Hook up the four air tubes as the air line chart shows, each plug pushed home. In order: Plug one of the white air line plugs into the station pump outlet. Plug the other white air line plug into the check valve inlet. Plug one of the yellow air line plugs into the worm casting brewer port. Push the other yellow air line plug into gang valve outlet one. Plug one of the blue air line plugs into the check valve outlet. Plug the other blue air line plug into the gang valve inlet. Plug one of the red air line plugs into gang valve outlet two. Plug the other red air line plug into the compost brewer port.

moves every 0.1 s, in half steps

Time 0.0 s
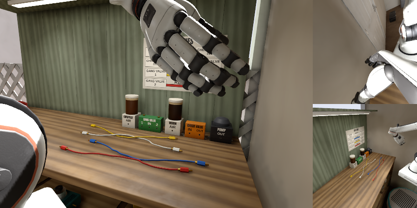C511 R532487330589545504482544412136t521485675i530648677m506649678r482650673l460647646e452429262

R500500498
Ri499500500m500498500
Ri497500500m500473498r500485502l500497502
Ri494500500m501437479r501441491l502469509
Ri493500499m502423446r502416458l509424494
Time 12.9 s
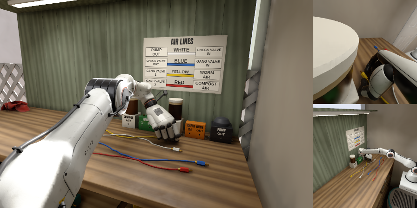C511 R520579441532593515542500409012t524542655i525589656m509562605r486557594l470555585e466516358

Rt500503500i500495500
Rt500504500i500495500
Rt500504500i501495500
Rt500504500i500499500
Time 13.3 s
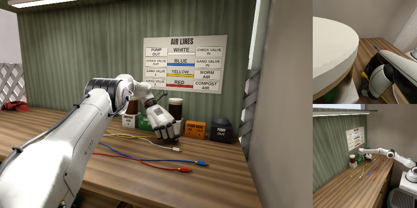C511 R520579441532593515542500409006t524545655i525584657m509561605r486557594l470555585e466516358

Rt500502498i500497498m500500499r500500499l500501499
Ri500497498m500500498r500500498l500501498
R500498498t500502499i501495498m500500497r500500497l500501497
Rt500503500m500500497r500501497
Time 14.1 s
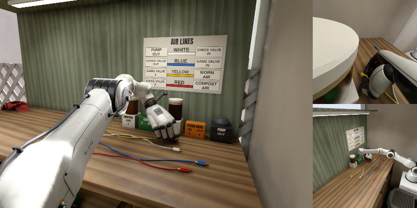C511 R520579441532593515542500409000t525550654i527580656m509562598r486558587l470557579e466516358

R500498498t500506498i500494497m500501496r500501497l500501497
Rt501507498i501493497m500501497r499501497
Rt501508498i501492497m500501497r499501497l500500498
Rt501509497l500500498
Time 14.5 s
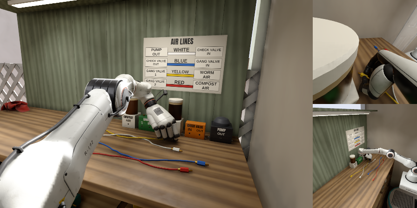C511 R520579441532593515542500409000t524550654i526579656m509563594r486559584l469558576e466516358

Rt502510496i502491496m500500497r500501498
Rt502511496i502490495m500500498r500501498l501501498
hold
Ri502489494m500501498r500501498l500501498
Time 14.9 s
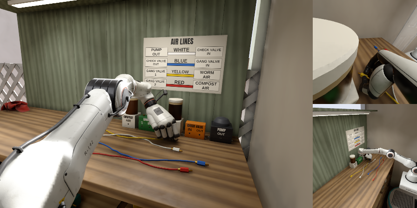C511 R520579441532593515542500409000t524551655i526579657m509563591r486560581l469559573e466516358

Rt502511495
Rt502513494i502487493
R500498498l501500500
R501492496m500500501
R499480494t502512495i502488494
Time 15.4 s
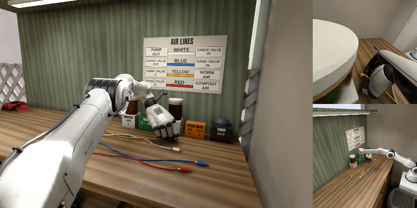C511 R520579441532593515542500409000t524551655i526579657m509564589r486561580l469559572e466516358

R498462489500504500500t502511495i502490494m500500499
R494450482500512500500m500500499
R486454464500524500500t502512494i502489494
R480464446500534500500t503514493i503487493
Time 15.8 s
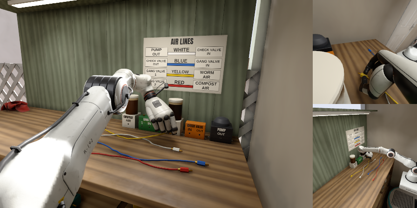C511 R517569436534593512530501405000t524550655i526578657m509564589r486561580l469559572e466514357

R477480433498538500500t503517492i503484491
R476494429498538500500t503518491i503483490
R474502426498538500500t504520491i504482490
R473502424498540500500t504520490i503482489m500500501
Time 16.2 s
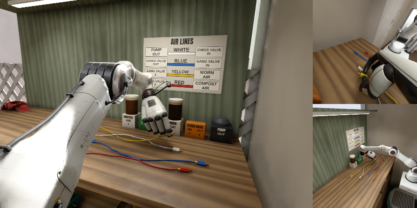C511 R512567421537593502503501400000t524551655i526578657m509564589r486561580l469559572e466506352

R473500424498540501500t504520489i501481488l501500501
R474504426498538501500t504521488r500500501
R475520431498536501500t504522488i504480488m500500501
R479536440497532503500
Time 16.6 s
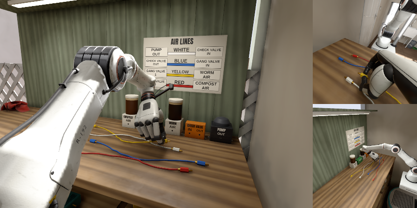C511 R507569408536593494479501402000t524551655i526578657m509564590r486561581l469559573e467497345

R487544460497520503500
R495542478500508502500t504523487i504479487r499500499
R498534489
R499518496t505524486i505478486m500500499r500501498l500500499
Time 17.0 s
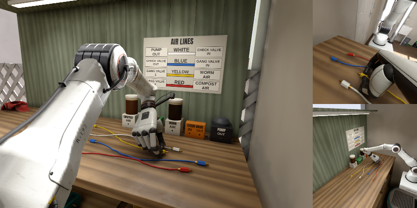C511 R505578402535593489470500405000t524551655i526578657m509564590r485560581l469559573e468496344

R499506498
Rt504520489i504482489m500500498r500501498l500500499
R500500498t504516492i503486492m500501498l500501499
Rt504518491i503484491
Rt504521489i504482489l501500500
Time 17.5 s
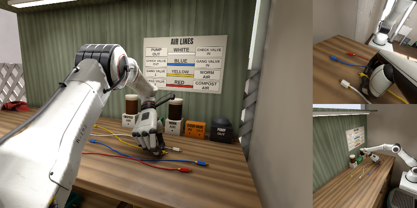C511 R505579402534593490470500405000t524551655i526578657m509565588r486561579l468560572e468496344

Rt503515492i503486492l501500500
Rt501505498i501496498l500499500
Rt500499500i500501500l499500500
Rt500498500
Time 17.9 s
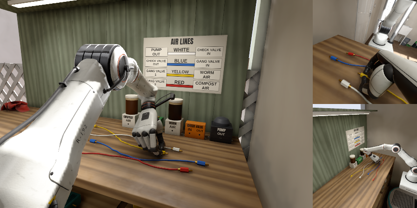C511 R505579402534593490470500405001t524550655i526579657m509565588r486561579l468560572e468496344

Rt500497500i500502500l501500500
Rt500497500i500502500l501500500
Rt500494500i499509500m500499504r500499502l501500502
Rt500490500i498513499m500497510r500499505l502497507
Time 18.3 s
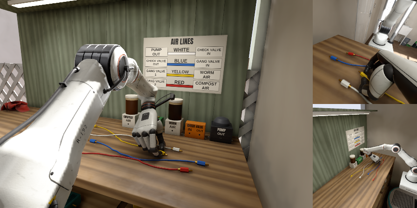C511 R505579402534593489470500405008t524545655i526585657m509564590r486561580l468560573e468496344

Rt499490501i498512499m500497511r500497510l502495506
Rt500495500m500498510r500498506l501498505
Rm500500507l500500502
Rt500501499m500501505r500500503l501500502
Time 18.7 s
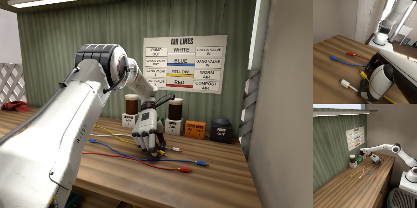C511 R505579402535593489470500405019t524538655i524594656m509561602r486559587l469556579e468496344

Rl501500502
Rm500500502r500500503l501500502
Rr500500503l500500502
Rl500500502
Rr500499502l500500503
Rr500499502
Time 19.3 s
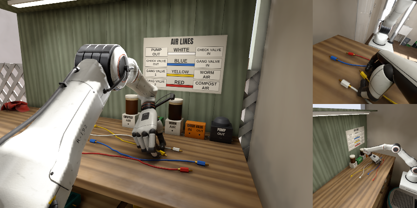C511 R505579402535593490470500405018t524538655i524595656m509562605r486558593l469556584e468496344

hold
R500492498l501499501
R500484498
R500470498
R504460501500498500500
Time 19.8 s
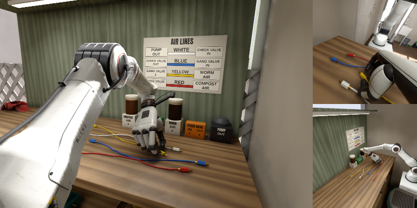C511 R505575403534593490470500405018t524538655i524595656m509562605r486557594l470555585e468495344

R511452513500488500500
R523452526498478500500
R529470535498476500500
R530490538498480500500
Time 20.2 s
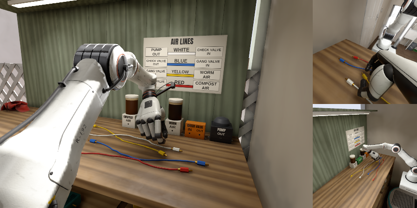C511 R508567407535594494481500402018t524538655i524595656m509562605r486557594l470555585e468497345

R523498526499486498500
R515500516500490498500
hold
hold
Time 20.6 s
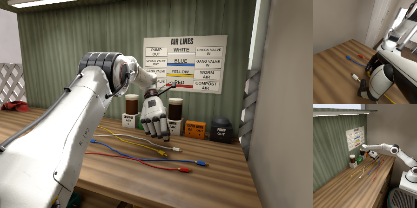C511 R512567413535593496491500400018t524538655i524595656m509562605r486557594l470555585e468500348

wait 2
R500498498
hold
R503500497
hold
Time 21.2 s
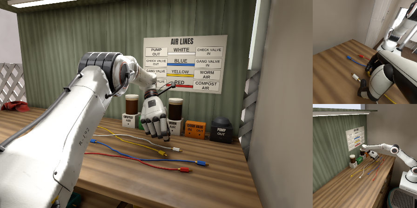C511 R512567413536593497491500400018t524538655i524595656m509562605r486557594l470555585e468500347

hold
R503500497
R515512495
R530526493502498500500
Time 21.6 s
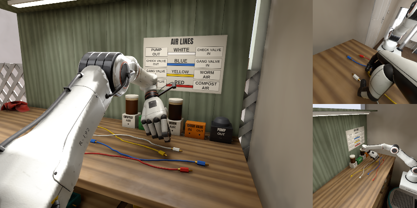C511 R514568412536593497491500400018t524538655i524595656m509562605r486557594l470555585e469500347

R537540490
R531542491502496500500
R519532496
R509516498
